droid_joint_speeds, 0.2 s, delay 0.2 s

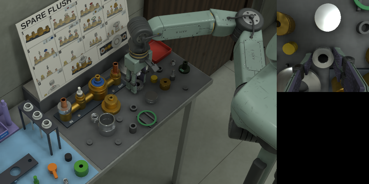R joints 55 98 -81 117 -79 94 -119, 654 31 26, 0 0 -100, -3 100 0, 44. Torso joints 570. Camera -94 815 1246, 45 -47 -76, -70 -72 4

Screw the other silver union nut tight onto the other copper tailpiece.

[-0.01, 0.06, 0.09, -0.03, 0.08, 0.05, 0.00, 0.72, 0.000]
